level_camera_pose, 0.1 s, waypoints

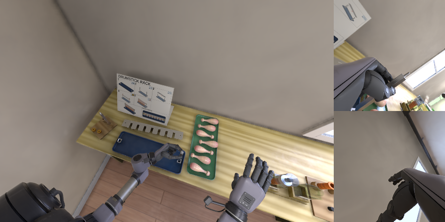R 296 523 78, 53 45 71, 25 -89 38, 96, tips 15 -12 123, 26 105 124, 5 106 125, -16 106 122, -40 102 103. L 72 698 170, 95 0 -31, -31 0 -95, 8, tips 15 -35 124, 21 -58 126, 5 -59 125, -12 -43 56, -28 -40 51. Base. Camera 877, 0 84 54, 100 0 0
R574631270553545571525411538096t500500500i500500500m500500500r500500500l500500500 L518675292595500469469500405008t500500500i500500500m500500500r500500500l500500500 B500500500

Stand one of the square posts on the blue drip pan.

L518676292595499470470500405000t504477491i499513495m500510495
